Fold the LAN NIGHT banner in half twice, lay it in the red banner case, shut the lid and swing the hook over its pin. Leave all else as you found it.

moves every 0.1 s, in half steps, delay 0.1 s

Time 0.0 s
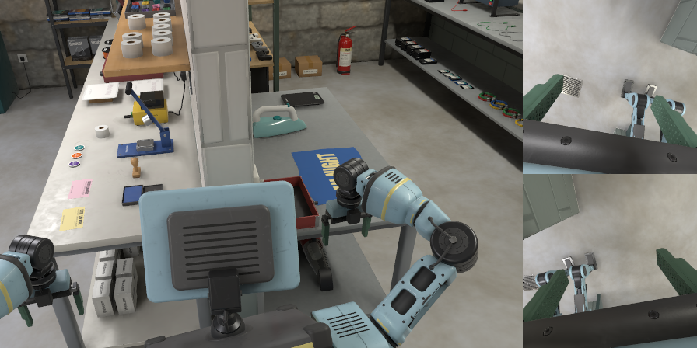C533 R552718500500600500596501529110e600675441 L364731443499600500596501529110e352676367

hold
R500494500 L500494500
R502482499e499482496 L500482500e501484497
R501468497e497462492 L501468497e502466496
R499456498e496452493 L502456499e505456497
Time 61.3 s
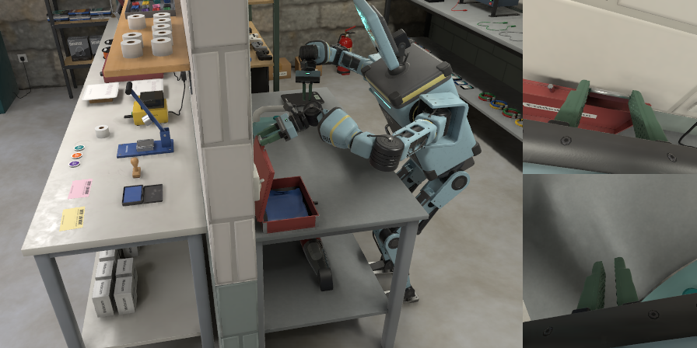C533 R543716735493583444401499511014e584695829 L496704622410540485484501599050e597692574

R477506400492508503500 L589540511505498485500e532508472
R477508400492508503500 L588550509503498486500e530512476
R475508399494508502500 L580560509504498488500e530516476
R475508399494508502497 L574568507506498487500
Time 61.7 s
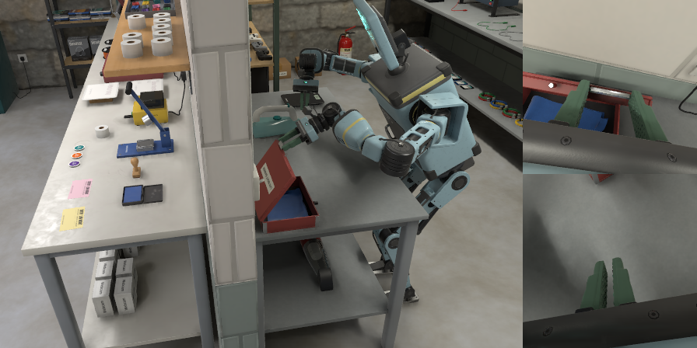C533 R538717715489580441401499516009e572696819 L513712625413547485484501599050e602693570

R476508398494510502500e443500425 L567576507505498485500
R476508398493510500495e450500428 L558584505503498486500
R475508399494508502500e454502423 L547590503501498487500
R474510402494508502500e459506419 L539594501503498486500
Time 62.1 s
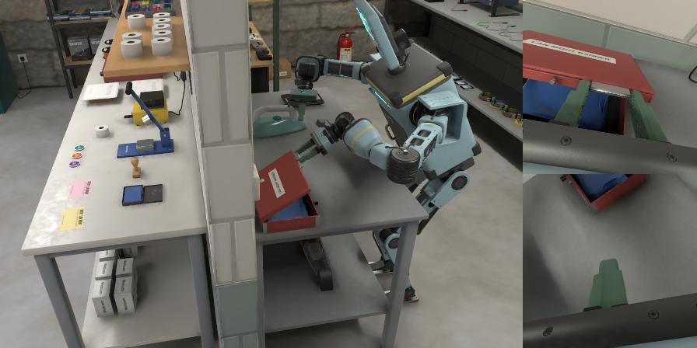C533 R533719690484577438403499523000e557697798 L529730628419557486484501599050e607700566

R475508407494508502500e467506424 L529592500503498486500
R477506417494508502500e475506433 L519586500503500486500
R482504433492510503500e483504444 L510570501504500488500
R488506448494510502500 L504556499504500488500
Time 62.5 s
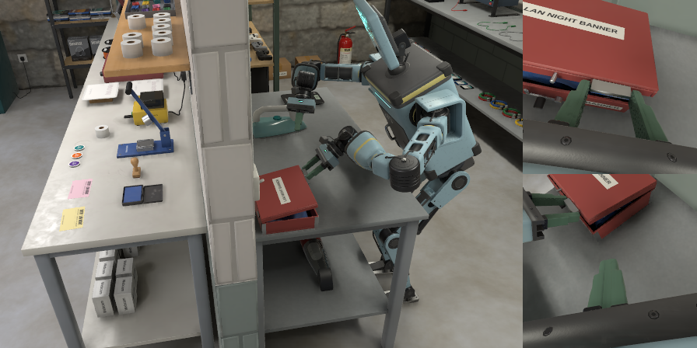C533 R528720673481574436404500529000e551698785 L535746628424564487484500599050e609705566

R491504465494508502500 L501538502504500488500
R494502480494508502500 L498522501502500489500
L496510501503500493500
R499500498
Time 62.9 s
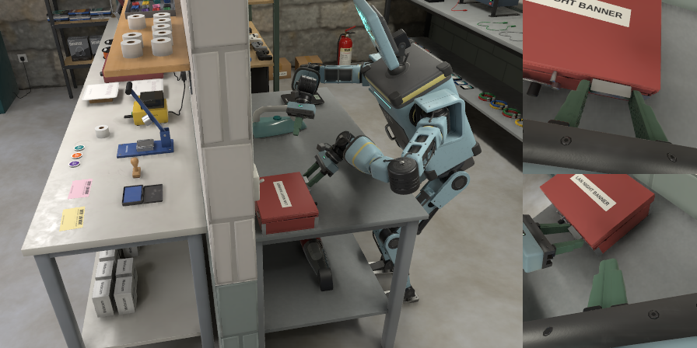C533 R527721666475571434406500535000e550699778 L536754629430571488483500599050e609708567

hold
hold
L496498501500500500512
R499502498 L498496501
R497506485 L506492501503500501500
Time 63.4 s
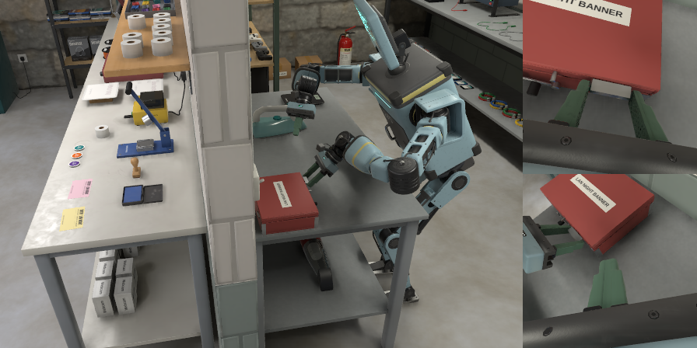C533 R527721666475571434406500535000e550699778 L536754629430571488483500599056e608708567

R498512468 L516484502506500501500
R496520447 L524476501509500503500
R495526434 L530474495514500503500
R492530422e494510425 L533486478518500502500
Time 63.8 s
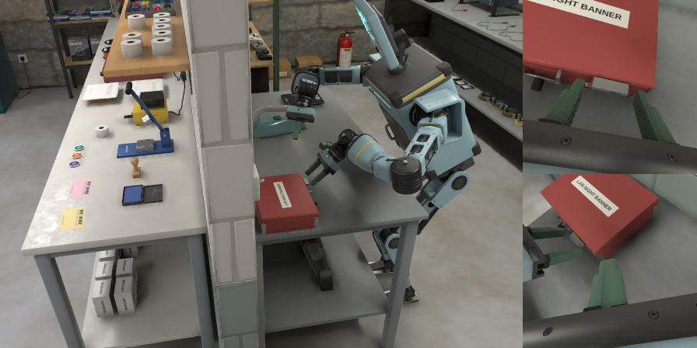C533 R526724660476571434406500535000e548701772 L539750629430570491483496599062e611707565

R491534413e497508416 L531500460518500502495
R490534408e502510412 L525512450517500503500
R491534410e508514411 L519520449517500503488
R491534410e514514409 L515524447518500502500
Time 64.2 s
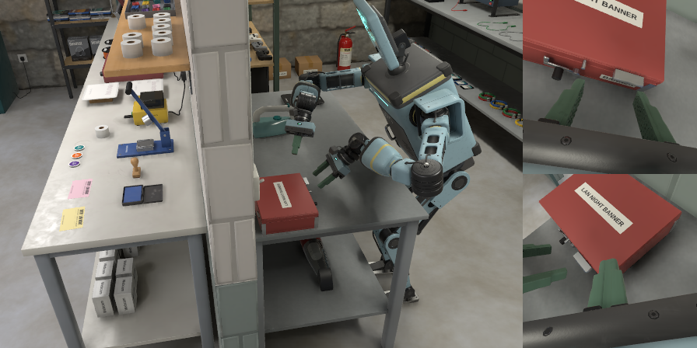C533 R524731641476571434406500535000e548703754 L545749622428570500483483597062e627705557

R489536411e520512410 L514522448518500502482
R492544422499500503500e523514422 L515522450517500503500
R495550441 L513520453517500503493
R495550467 L509516463517500503500
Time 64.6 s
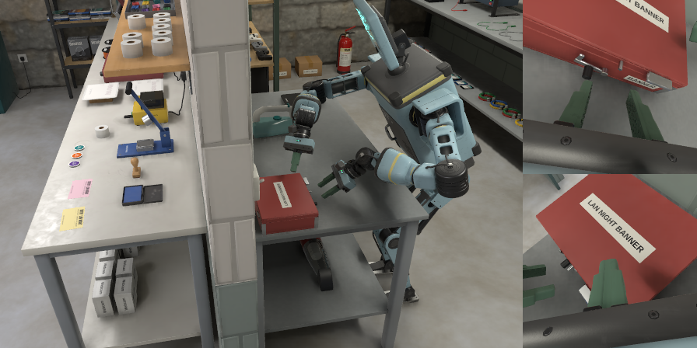C533 R523741621476571434406500534000e553707731 L549755609427567510484468593038e647702553

R497550488 L507512471517500503500
R499536498 L507508481511500502500
R500522500 L504506488506500501500
R500518500 L501504494
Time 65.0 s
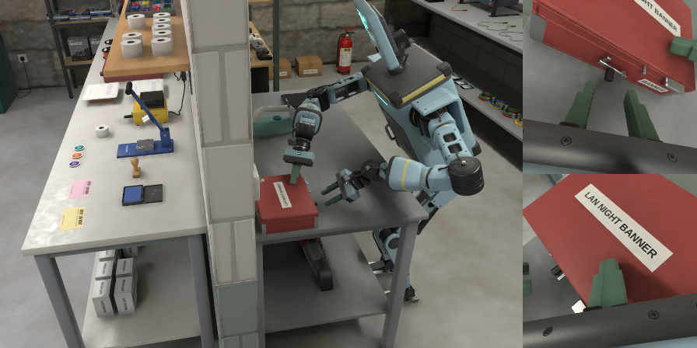C533 R522748618475570433406500535000e555711730 L551757604425564517485459590037e653700552

hold
hold
hold
L485510503500500500496
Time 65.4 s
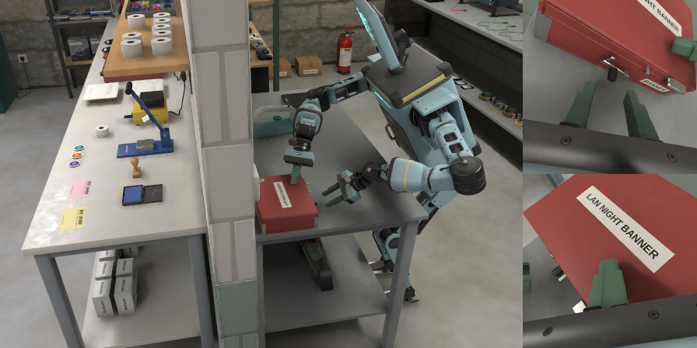C533 R523748617475570433406500534000e555711730 L551758603425564517485458590037e653700552

L473520506500500500493
L464528507
L462528508
L470522505
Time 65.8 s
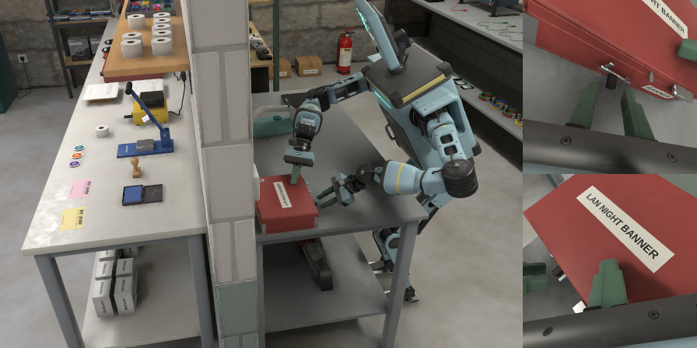C533 R523748617475570433406500534000e555711730 L545762604425564517485458590030e648703553

L481514503
L488508500
hold
hold
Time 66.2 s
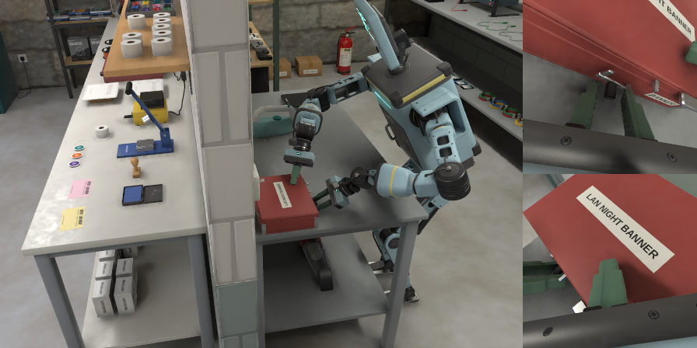C533 R523748617475569433406500534000e555711730 L542765605425564517485458590030e643706554

L500500500500500500481
hold
hold
hold
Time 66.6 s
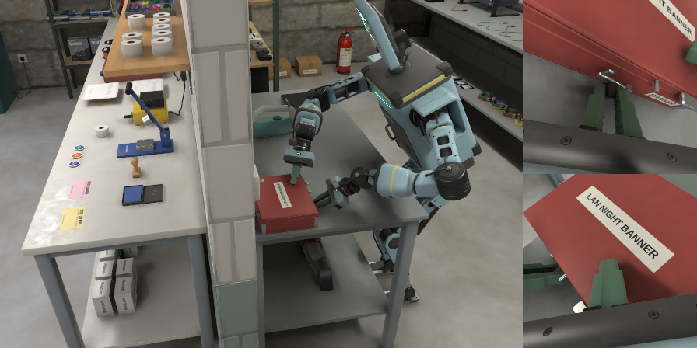C533 R523748617475570433406500534000e555711730 L542765605425564517485459590013e643706554

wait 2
L497496499497500499500
L498492501492500498500
L499488503484500498500
L499484506482500498500e481494503
L497484509479502497500e473492503
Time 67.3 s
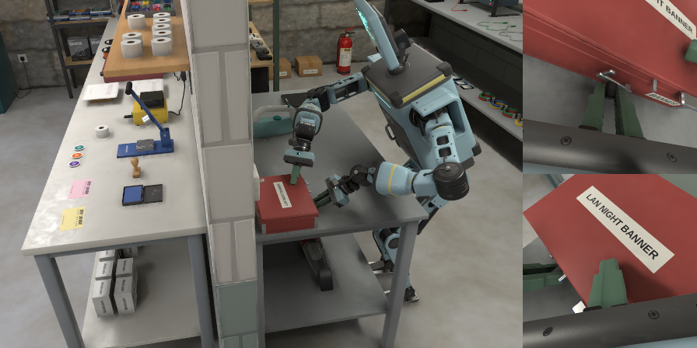C533 R522748617475570433406500534000e555711730 L542763605426567511484467593014e640705554

L497484514476502497500e470500505
L497488517476500497500e467508508
L497490521478502495500e463508510
L497494524480502494500e457504511
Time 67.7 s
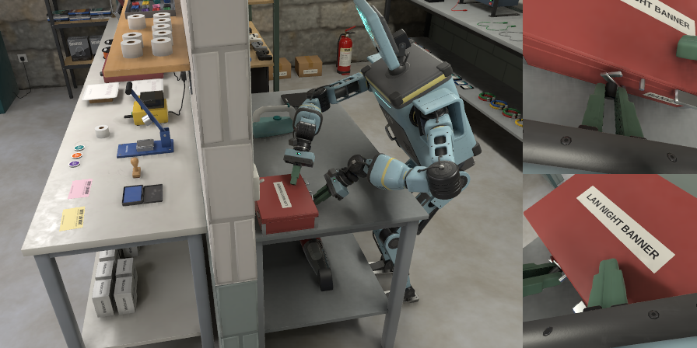C533 R523748617475570433406499534000e555711730 L542760606428569499482483597014e636705555

L496498527481502496500
L496504527486502497500
L495506522491502497500
L496508519
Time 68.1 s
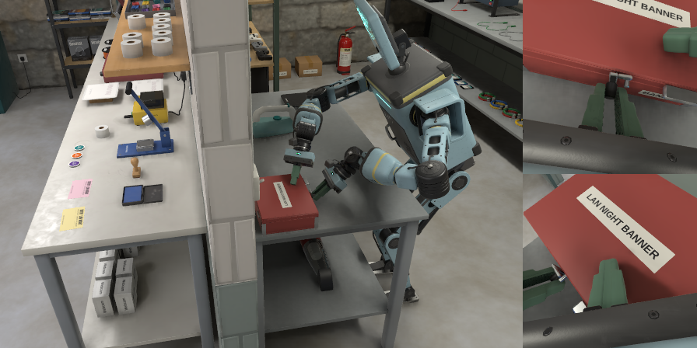C533 R523748617475570433406499534000e555711730 L541759610430570489482498598014e628706557

L497508517
L498508518
hold
hold
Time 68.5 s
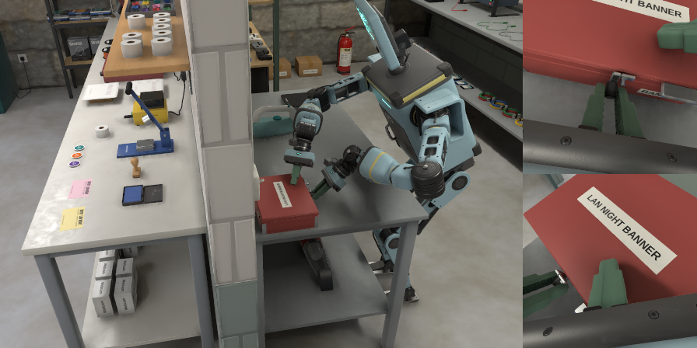C533 R523748617475570433406499534000e555711730 L541759611430570487482501598014e625707558

hold
L499502506502504499516
R498516504 L501498502
R499500506 L508492495
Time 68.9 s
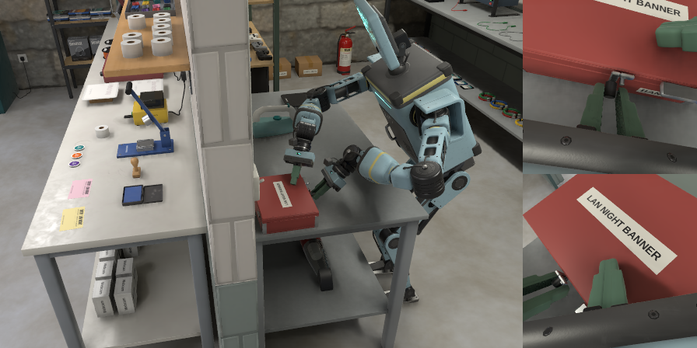C533 R523748617475570433406499534000e555711730 L541759612430571488483501599023e625707558

R501480509 L517484496502500499500
R506454520 L526472502503500491500
R515438541500500500523 L533462507502500482514
R523440561e476468569 L540454510503500476500
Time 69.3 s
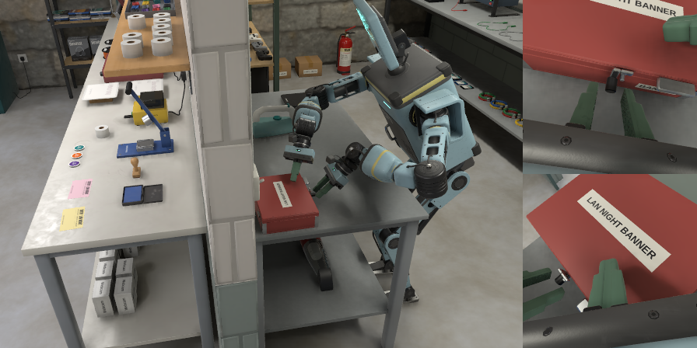C533 R523744619475571434406500535000e553709732 L544755611432573489483500599030e628705557

R528446575499500498540 L540452510503500476513
R527458573501500497529 L535456506505500478500
R522468562502500499538 L528462503505500478514
R518478546 L521472503503500476500
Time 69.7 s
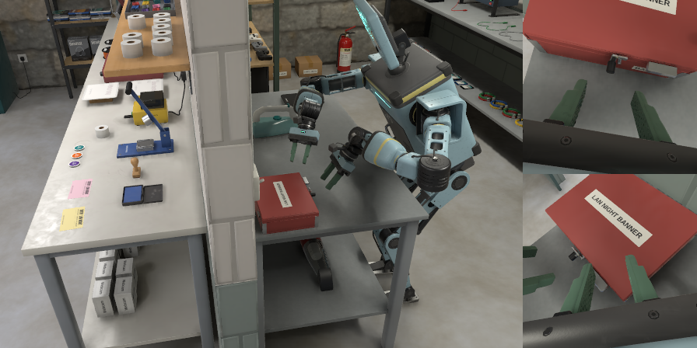C533 R529731636475571434406500535053e548703751 L553744613447584491483500599063e628697556

R514484532 L514480503503500476500
R507492517 L506490501
hold
hold
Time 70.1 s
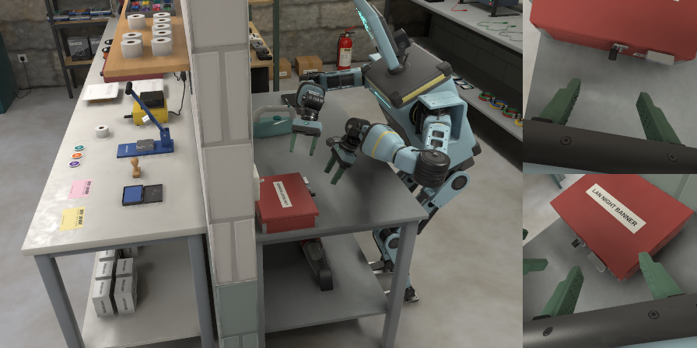C533 R531728642475571434406500535070e548702755 L556740614458590493483500599070e626696557

hold
L501500502
hold
L500500500
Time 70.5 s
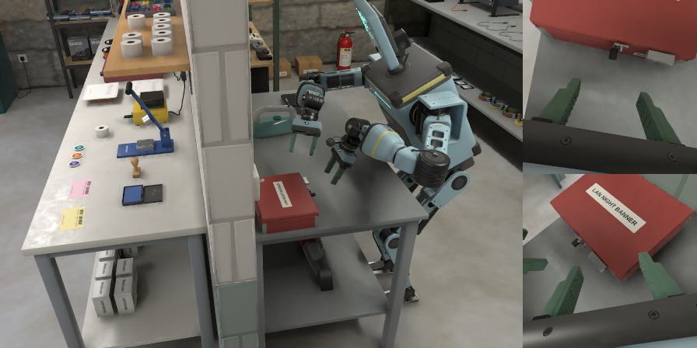C533 R531728642475571434406500535070e548702755 L556740614458590493483500599070e626696557

hold
hold
hold
hold
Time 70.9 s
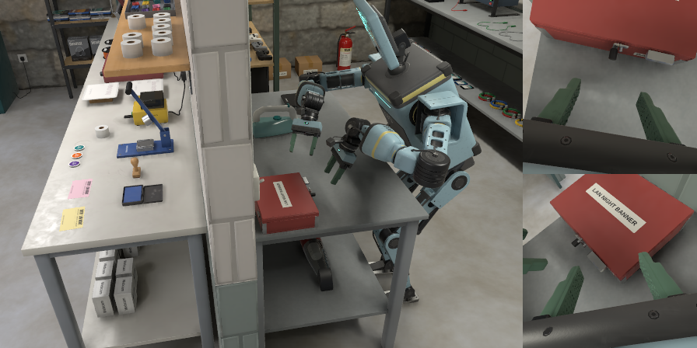C533 R531728642475571434406500535070e548702755 L556740614458590493483500599070e626696557

hold
hold
hold
hold
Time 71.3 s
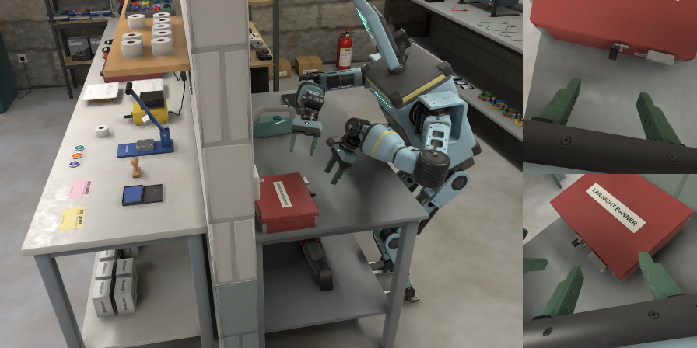C533 R531728642475571434406500535070e548702755 L556740614458590493483500599070e626696557

done
